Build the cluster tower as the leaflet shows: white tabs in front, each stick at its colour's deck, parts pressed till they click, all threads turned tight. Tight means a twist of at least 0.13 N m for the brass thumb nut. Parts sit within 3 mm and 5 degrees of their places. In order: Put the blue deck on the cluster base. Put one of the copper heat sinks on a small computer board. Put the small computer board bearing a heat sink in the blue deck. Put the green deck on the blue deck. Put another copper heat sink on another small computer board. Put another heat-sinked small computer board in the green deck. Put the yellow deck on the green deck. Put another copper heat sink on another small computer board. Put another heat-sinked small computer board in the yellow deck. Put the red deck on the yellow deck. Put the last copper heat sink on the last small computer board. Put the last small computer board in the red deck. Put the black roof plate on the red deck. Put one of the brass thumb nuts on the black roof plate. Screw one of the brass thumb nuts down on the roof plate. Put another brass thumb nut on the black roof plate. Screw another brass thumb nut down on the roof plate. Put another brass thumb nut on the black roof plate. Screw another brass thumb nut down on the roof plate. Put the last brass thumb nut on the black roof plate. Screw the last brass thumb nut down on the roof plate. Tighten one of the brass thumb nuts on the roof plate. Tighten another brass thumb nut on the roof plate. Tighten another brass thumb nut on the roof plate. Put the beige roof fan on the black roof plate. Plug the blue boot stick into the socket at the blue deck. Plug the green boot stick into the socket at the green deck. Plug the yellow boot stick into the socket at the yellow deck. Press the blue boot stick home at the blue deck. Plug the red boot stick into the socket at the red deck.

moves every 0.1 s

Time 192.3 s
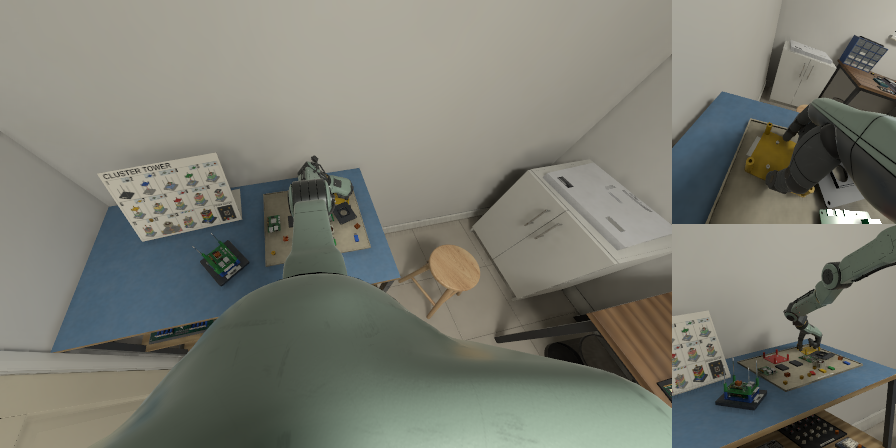C558 R505713425501596528600500497040t520516649i520597650m508553588r487549578e484612335

Rt500516498i501483498
Rm500500496r500500497
Rm500500496r500500497
Rm500500496r500500497
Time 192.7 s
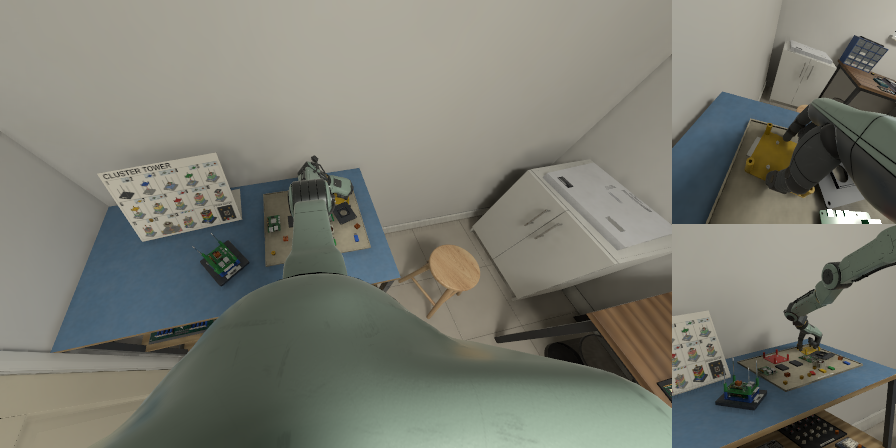C558 R505713425501596529600500498039t520516649i519596650m508552583r487549574e484612335

Rm500500496r500501497
Rm500500496r500501497
R501497499e500491503
R501489499m500501497r500501497e500483503
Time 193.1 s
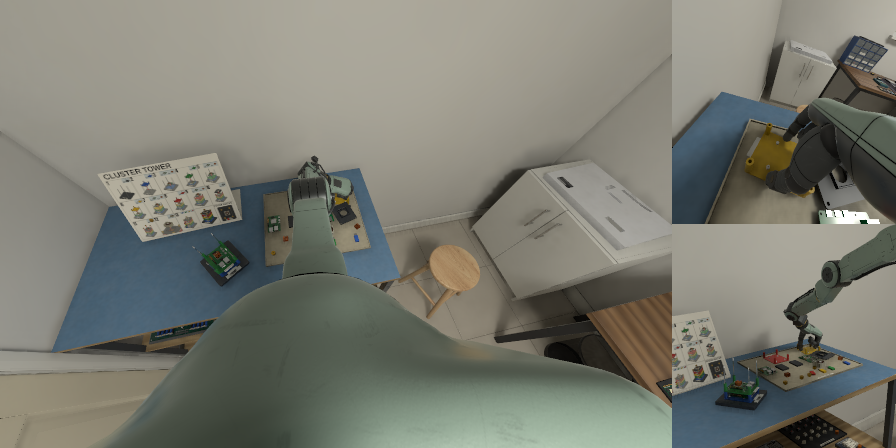C558 R505713425501596528600500497039t520516649i519596650m508552578r487550570e484612335

R500480500e500473504
R500475500e499472504
R500474499i502484498m500501499r499501499e500476501
R500477499e500478500
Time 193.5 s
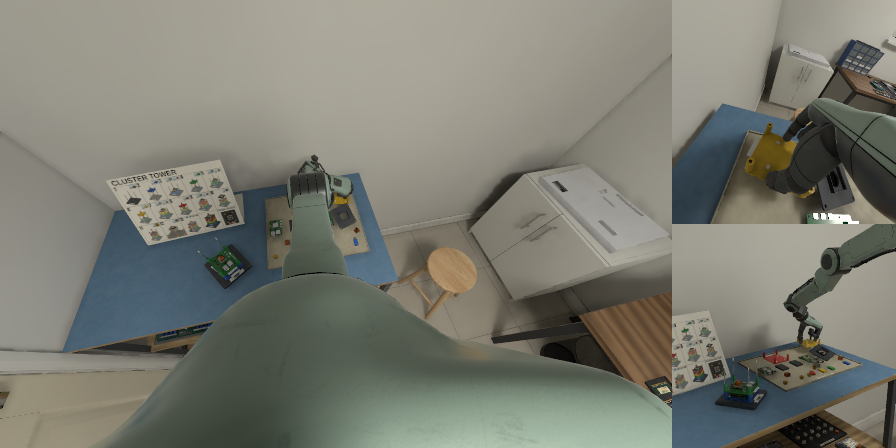C558 R505712425501596528600499497040t520516649i519596650m508554576r486551568e484610337

R500478500e500479500
R500480499e500480499
R500485499e501490495
Re501499495
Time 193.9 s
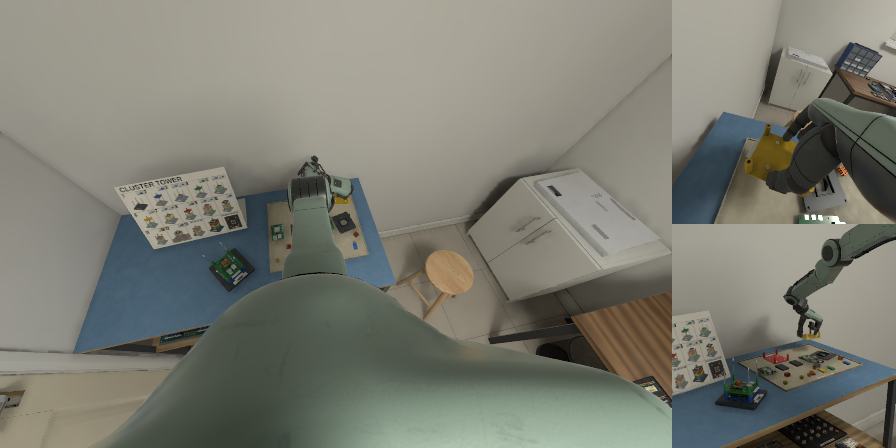C558 R505714425501596528600500497040t520516649i519596650m508554576r486551568e484611336

hold
hold
hold
hold
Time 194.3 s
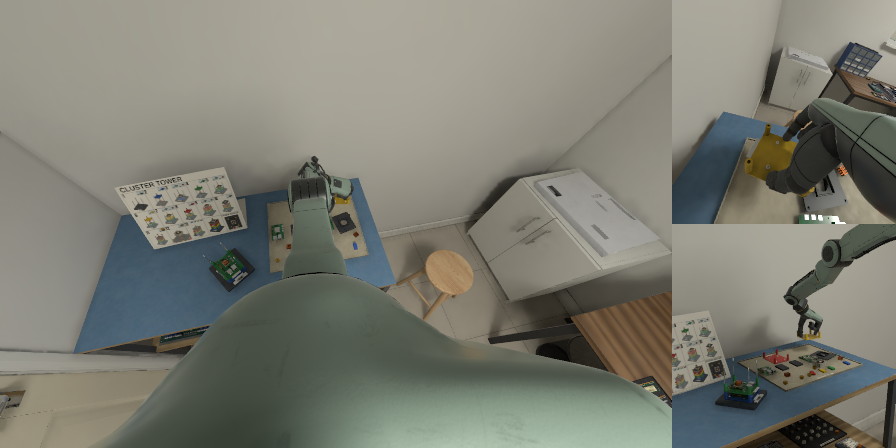C558 R505714425501596528600500498040t520516649i519596650m508554576r486551568e484611335

hold
hold
R499500501500499500500
hold
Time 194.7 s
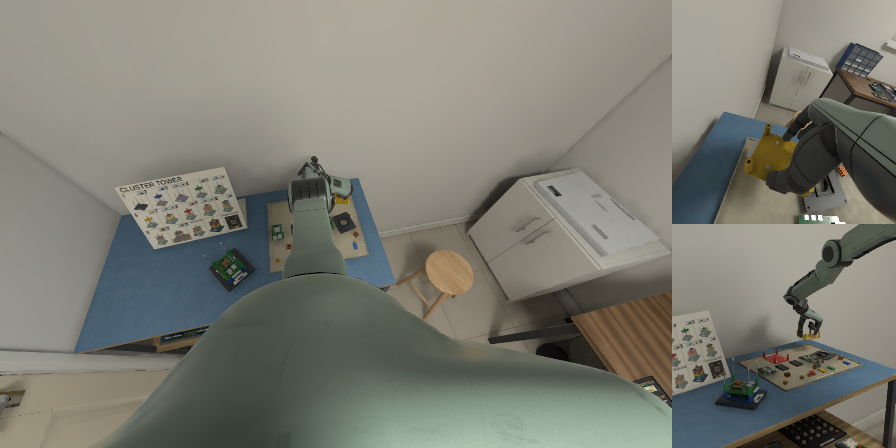C558 R505714425501596528600500498040t520516649i519596650m508554576r486551568e484611335

R498501501500499500500
R498502502500498501500
R497503502500497501500e501511494
R496502502500497500500e501514492
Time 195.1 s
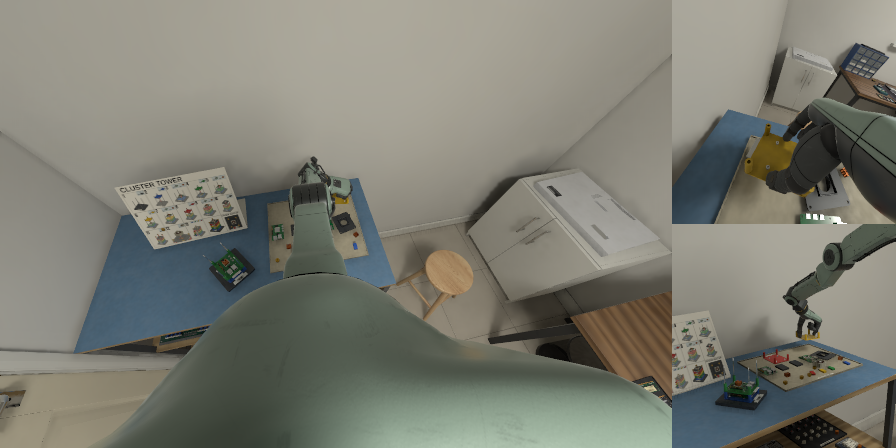C558 R504715426499596528600500502040t520516649i519596650m508554576r486551568e484614334

R495502502500497500500e500513492
R495502502500497501500e501514493
R495503502500496501500e501515491
R495503502500495501500e501516490
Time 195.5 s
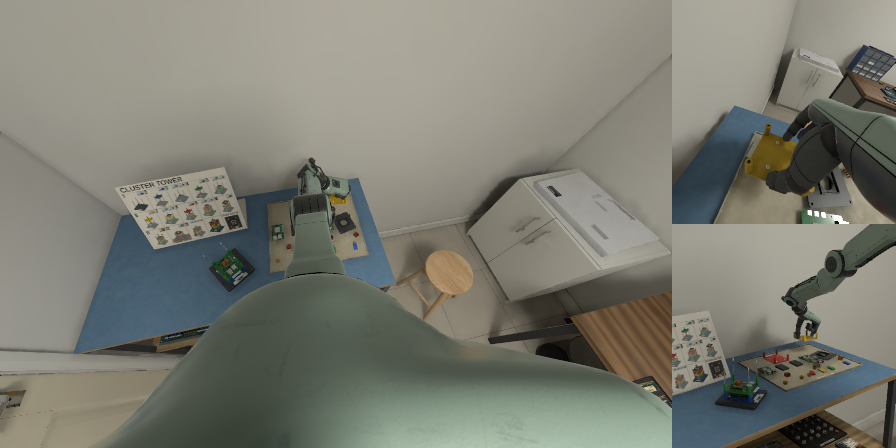C558 R502716427497596528600501507040t520516649i519596650m508554576r486551568e484620330

R495502501500495501500e501517489
R494501501500495501500e501519487
R493501500500494501500e501520486
R493500498500494500500
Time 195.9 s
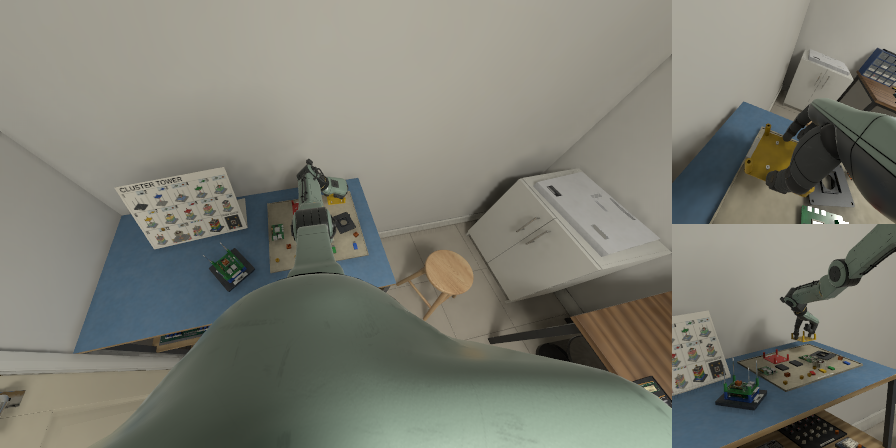C558 R499716427493596527599503515040t520516649i519596650m508554576r486551568e485628325

R494499497500494500500
R494499497500493501500
R493498496501493501500
R494498494501493500500
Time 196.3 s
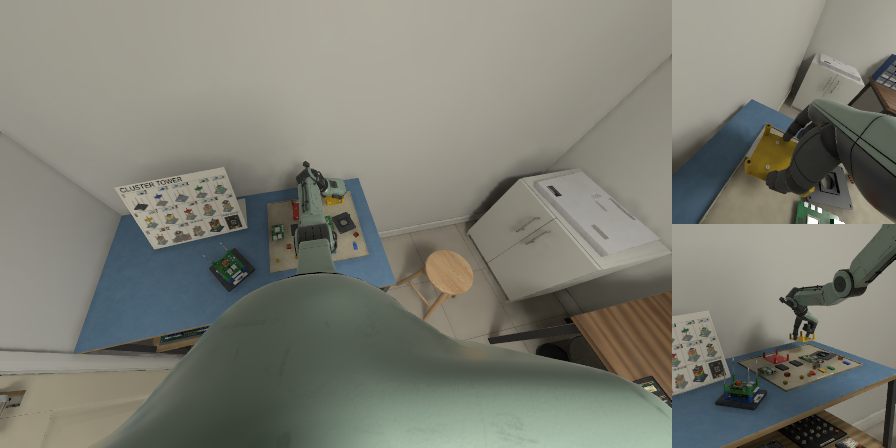C558 R496716425490596526597503526040t520516649i519596650m508554576r486551568e486636317

R493497493500493500500
R493496493500494500500
R494495493501494501500
R494495492501493501500
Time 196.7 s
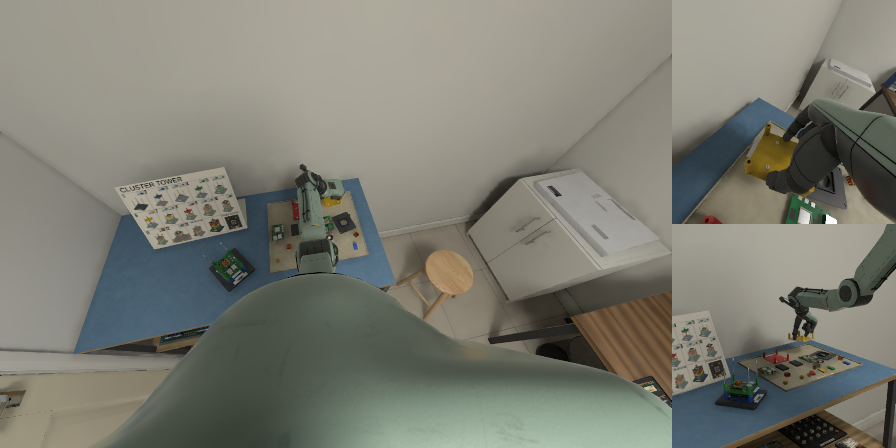C558 R493714422487596526594503535040t520516649i519596650m508554576r486551568e487644310

R495494491501493500500
R495494490500494500500
R495494490500494500500
R495494491501494500500
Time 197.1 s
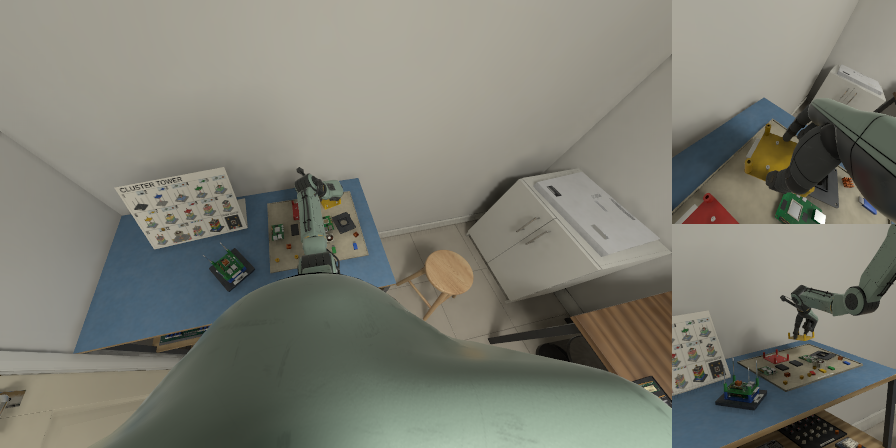C558 R490711417485596525590503544040t520516649i519596650m508554576r486551568e488649302

R496494491501495499500
R497494492501495499500
R497494493500496500500
R498495493500496500500
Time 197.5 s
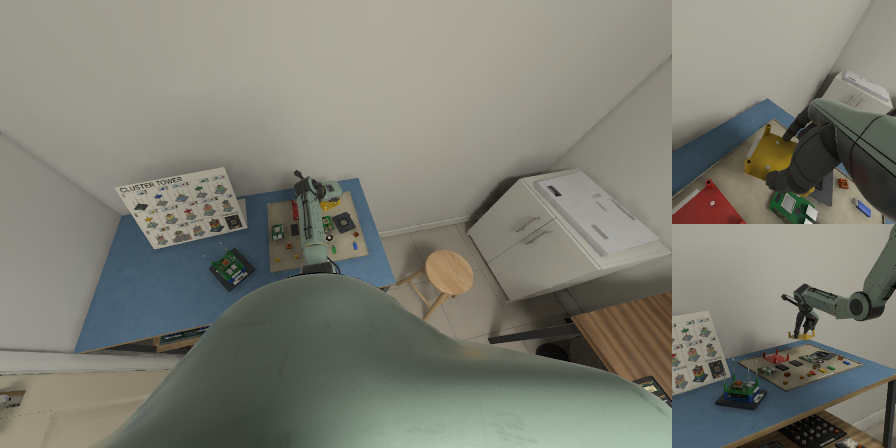C558 R489708414484596525587501550040t520516649i519596650m508554576r486551568e488653297

R498496494
R498497495500498500500
R498497497501498500500
R499498498
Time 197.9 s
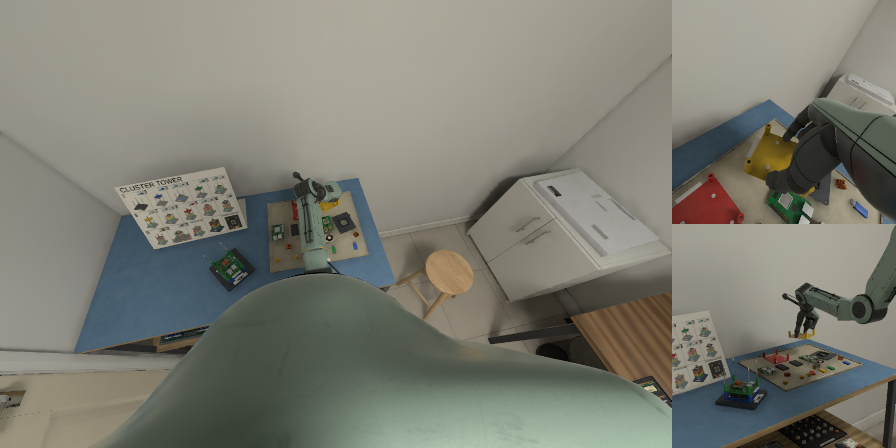C558 R488707412484595525585501553040t520516649i519596650m508554576r486551568e489655294

R500499498500499500500
hold
hold
hold
R500503500
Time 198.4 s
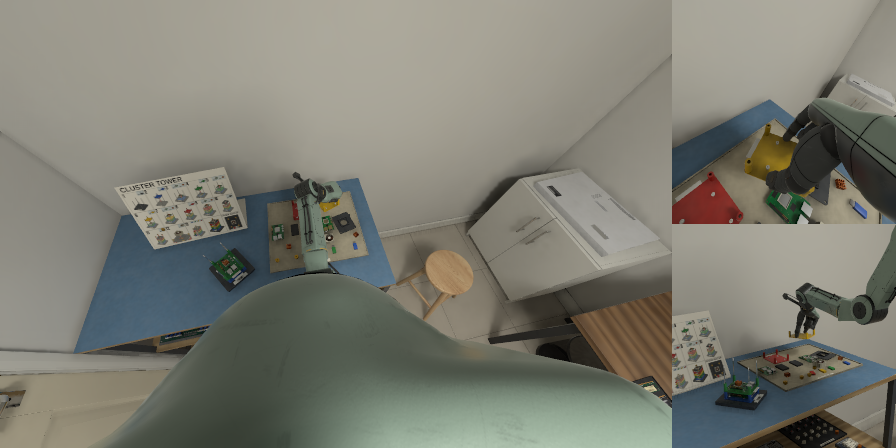C558 R488707412483595525584501554040t520516649i519596650m508554576r486551568e489655293

R500509500e500508501
R500515500e500516501
R500516500e500519501
R500512500e500514501
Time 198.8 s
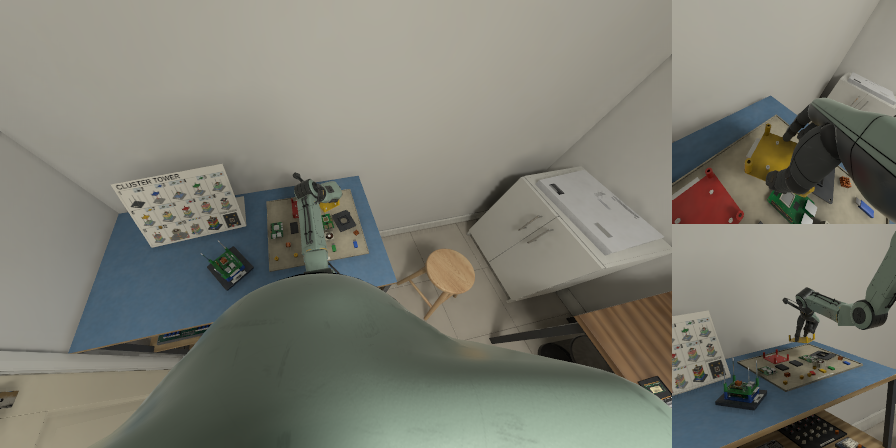C558 R488707412483595525584501554040t520516649i519596650m508554576r486551568e489655293

R500505500
hold
hold
hold
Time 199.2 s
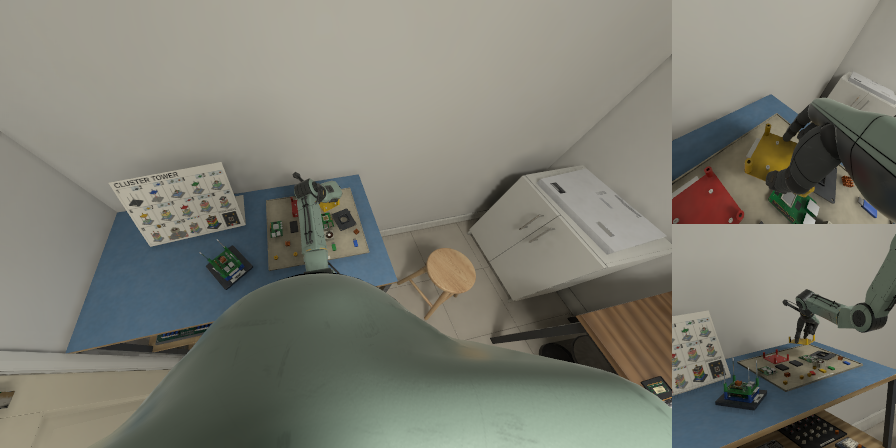C558 R488707412483595525584501554040t520516649i519596650m508554576r486551568e489655293

R499500499500499500500
R493497495500493500500
R486493489500486500500
R482491486500482501500
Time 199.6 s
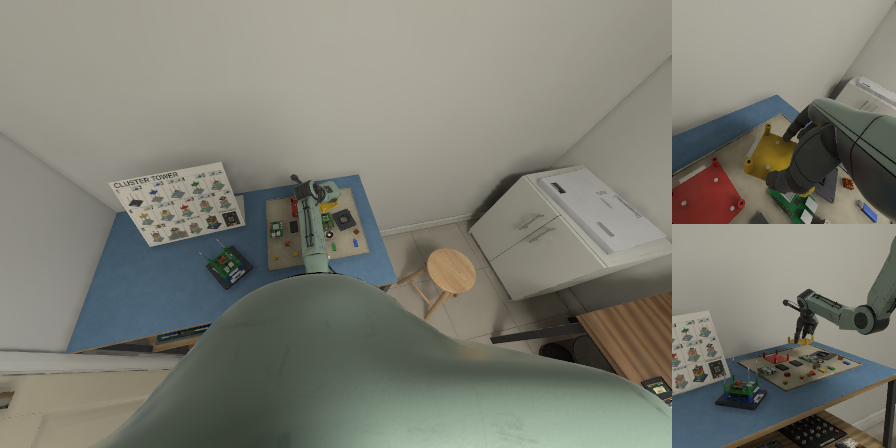C558 R485706409481595523578501562040t520516649i519596650m508554576r486551568e490657289

R482491486500481501500
R482491487500481501500
R482491488500481501500
R482492487500482501500
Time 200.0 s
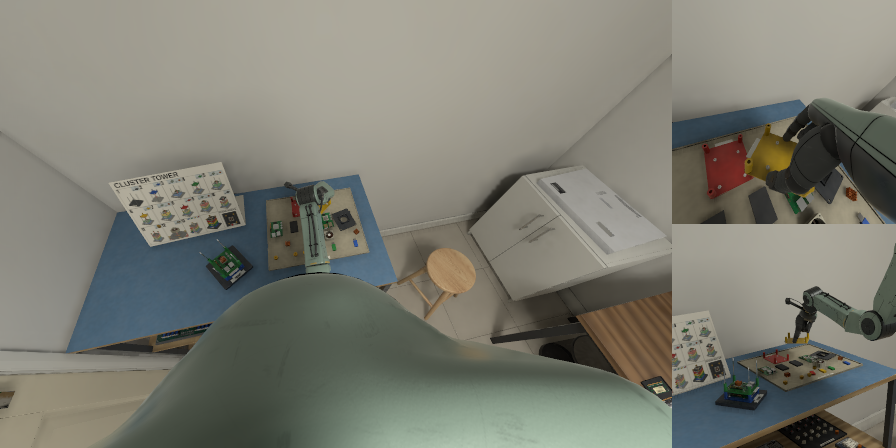C558 R476702403474595516557501582040t520516649i519596650m508554576r486551568e491660282

R482491487500482501500
R482491486500481501500
R482491487500481501500
R482491487500481501500
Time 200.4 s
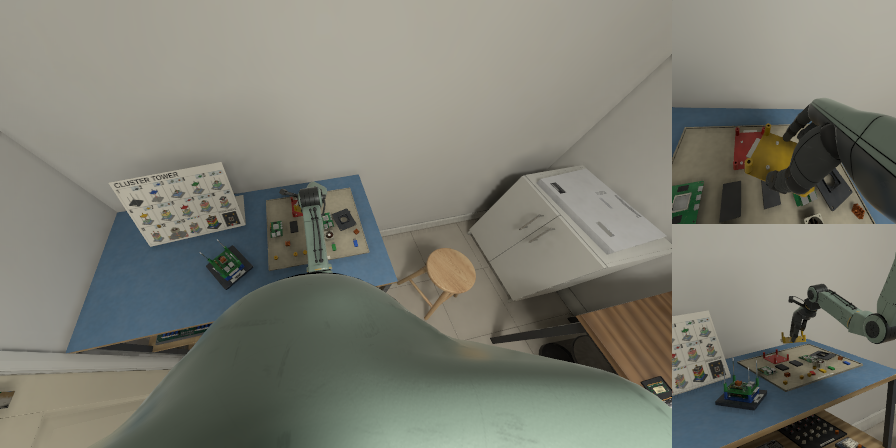C558 R468698397470595509532501595040t520516649i519596650m508554576r486551568e492662279

R482491487500482501500
R482491487500482501500
R481491487500481502500
R481491487500481502500
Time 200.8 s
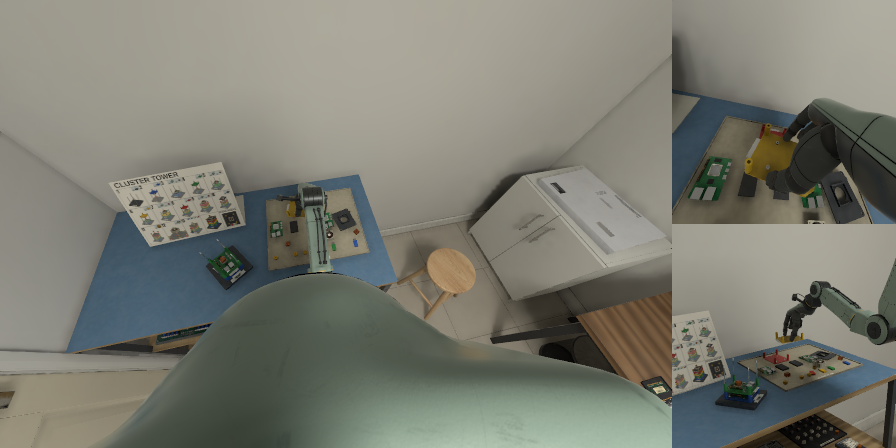C558 R460694391468595501504501600040t520516649i519596650m508554576r486551568e493662277

R481491487499482501500
R481491488499482501500
R481491488500481501500
R481491487500481501500
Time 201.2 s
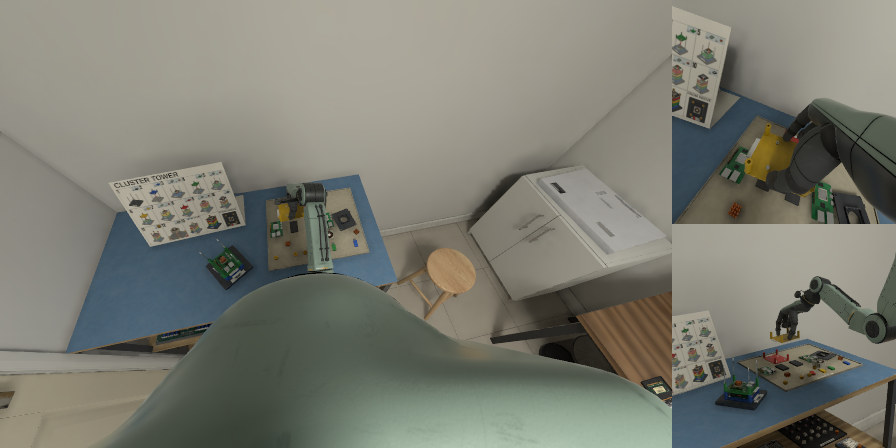C558 R452690385468595493480501598040t520516649i519596650m508554576r486551568e493662279

R481491487499481501500
R480491487499481501500
R480492487499482501500
R481492487499482501500
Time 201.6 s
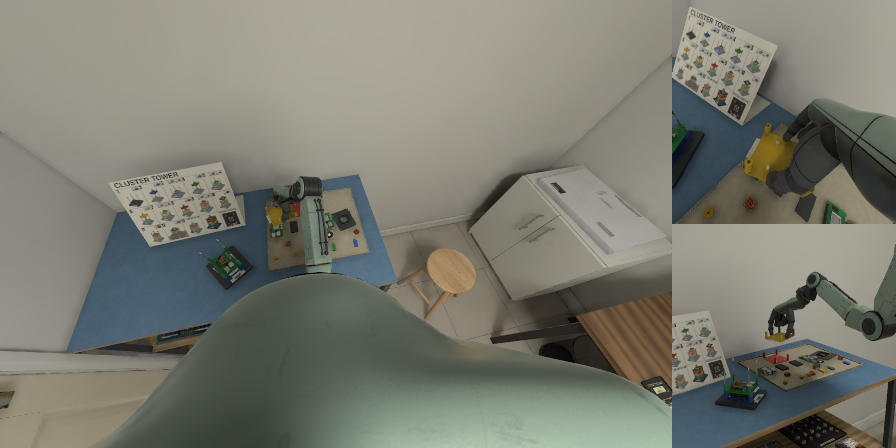C558 R443686378472594483450500586040t520516649i519596650m508554576r486551568e491660283

R481491487500481501500
R480491487500481501500
R480492487499482501500
R480492488499482501500
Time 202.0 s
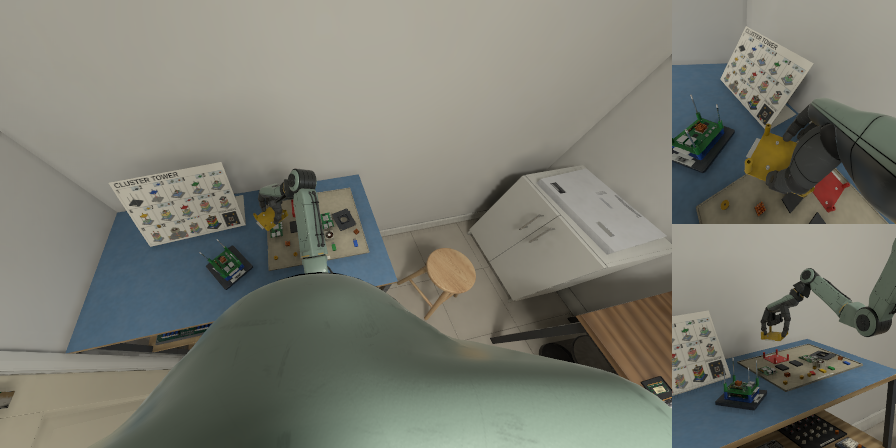C558 R434683372477594476427500569040t520516649i519596650m508554576r486551568e489657289

R480493487500482500500
R480494487500481500500
R480495487499481501500
R480496486499482501500
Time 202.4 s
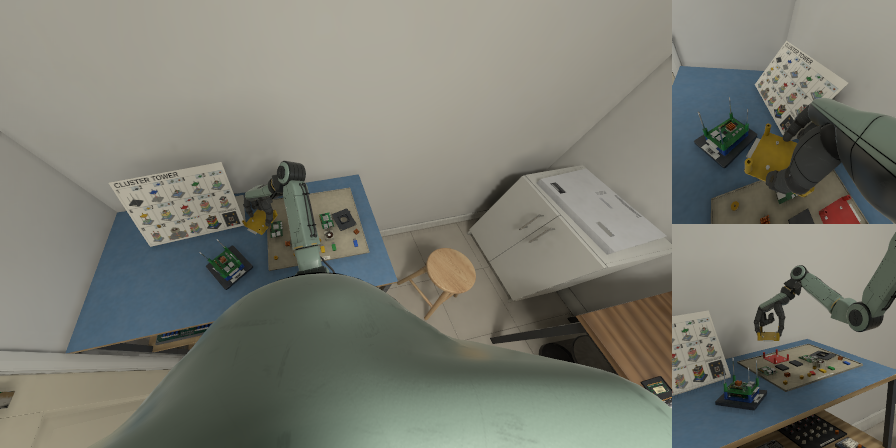C558 R426680366484594470411500545040t520516649i519596650m508554576r486551568e485654295

R480496486500482500500
R480497486500482500500
R480498486499482501500
R480499486499481501500
